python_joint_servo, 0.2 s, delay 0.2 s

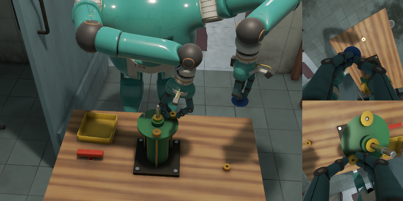R joints 133 25 -85 75 -72 96 2, 482 63 204, -4 -16 -99, -26 -95 17, 15, tips 0 -17 144, 12 14 146, -12 15 146. L joints 152 74 -112 93 -59 94 6, 506 263 301, -8 7 -99, 81 -58 -11, 0, tips 0 8 145, 12 -7 146, -12 -7 146. Torso joints 374. Base. Camera 1347 -26 1049, -74 1 -67, 3 100 -1
right.servo_j([2.322, 0.443, -1.486, 1.312, -1.256, 1.667, 0.038])
right.gripper.move(0.015)
right.move_thumb(0.000, -0.017, 0.144)
right.move_index(0.012, 0.014, 0.146)
right.move_middle(-0.012, 0.015, 0.146)
left.servo_j([2.658, 1.297, -1.959, 1.622, -1.029, 1.635, 0.101])
left.gripper.move(0.000)
left.move_thumb(0.000, 0.008, 0.145)
left.move_index(0.012, -0.007, 0.146)
left.move_middle(-0.012, -0.007, 0.146)
torso.move(0.374)
base.move(0.000, 0.000, 0.000)

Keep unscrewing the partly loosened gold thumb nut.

right.servo_j([2.294, 0.495, -1.422, 1.494, -1.406, 1.640, -0.744])
right.gripper.move(0.000)
right.move_thumb(0.000, 0.008, 0.131)
right.move_index(0.012, -0.006, 0.136)
right.move_middle(-0.012, -0.007, 0.135)
left.servo_j([2.658, 1.298, -1.959, 1.625, -1.029, 1.635, 0.103])
left.move_thumb(0.000, 0.004, 0.143)
left.move_index(0.012, -0.002, 0.144)
left.move_middle(-0.012, -0.003, 0.144)
